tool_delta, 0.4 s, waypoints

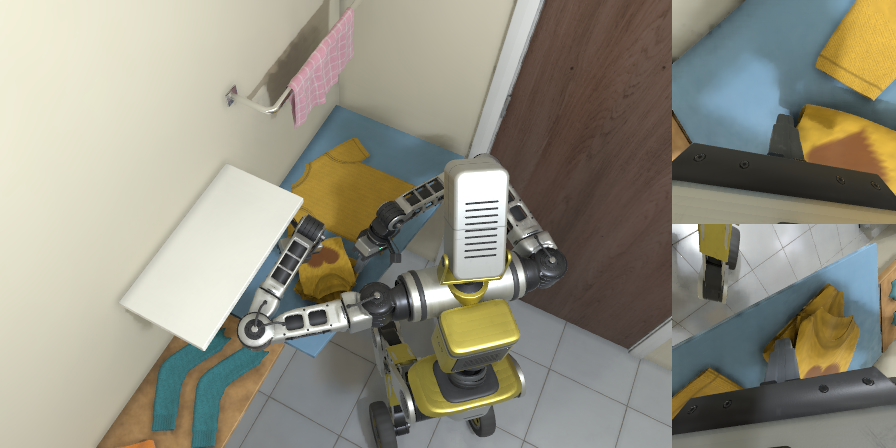R 62 1518 746, -38 88 -29, -65 -48 -60, 0. L -128 1518 771, -29 95 7, 90 25 36, 0. Base. Camera 1554, 0 86 50, 100 0 0

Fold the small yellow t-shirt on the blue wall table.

R516509504495501492500 L507512498500500500500 B500500500
